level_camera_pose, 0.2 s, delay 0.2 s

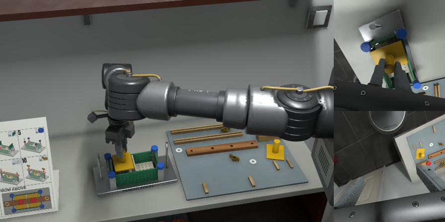R 604 615 1086, 0 100 0, -100 0 1, 110. L -154 941 1071, 0 100 0, 34 0 94, 20. Base. Camera 1066, 0 59 81, 100 1 0
R651654521500600500400500501110 L461735518500600500534500594020 B500500500

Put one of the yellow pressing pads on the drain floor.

L461745518500600500534500594000
